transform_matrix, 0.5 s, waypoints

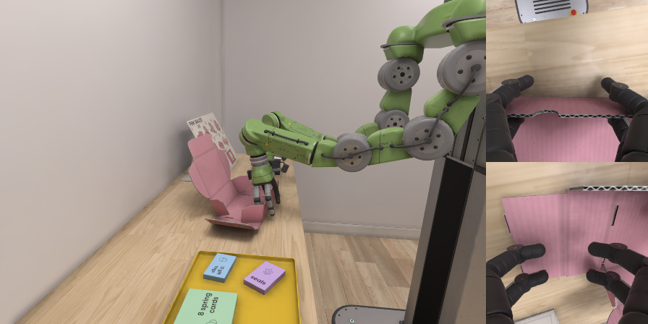R 555 -188 32, 18 21 -96, 14 96 23, 47, tips 18 -31 131, 18 32 131, -18 31 131, -18 -31 130. L 508 22 22, -25 5 -97, 18 98 0, 84, tips 18 50 146, 18 -50 146, -18 -50 146, -18 50 146. Base. Camera 500 915 418, 11 -96 -26, -99 -11 1
right matrix: -0.973 0.137 0.184 0.555 0.174 0.963 0.207 -0.188 -0.149 0.234 -0.961 0.032; gripper: 0.047; thumb: 0.018 -0.031 0.131; index: 0.018 0.032 0.131; middle: -0.018 0.031 0.131; ring: -0.018 -0.031 0.130
left matrix: -0.952 0.180 -0.248 0.508 0.174 0.984 0.048 0.022 0.253 0.003 -0.968 0.022; gripper: 0.084; thumb: 0.018 0.050 0.146; index: 0.018 -0.050 0.146; middle: -0.018 -0.050 0.146; ring: -0.018 0.050 0.146
base: 0.000 0.000 0.000

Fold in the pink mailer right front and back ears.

right matrix: -0.976 0.170 0.138 0.472 0.171 0.985 -0.003 -0.200 -0.137 0.020 -0.990 0.064; thumb: 0.018 -0.031 0.130; index: 0.018 0.031 0.131; middle: -0.018 0.032 0.131
left matrix: -0.942 0.180 -0.284 0.502 0.171 0.984 0.056 0.024 0.289 0.004 -0.957 0.005; thumb: 0.019 0.051 0.147; middle: -0.018 -0.054 0.148; ring: -0.018 0.045 0.148
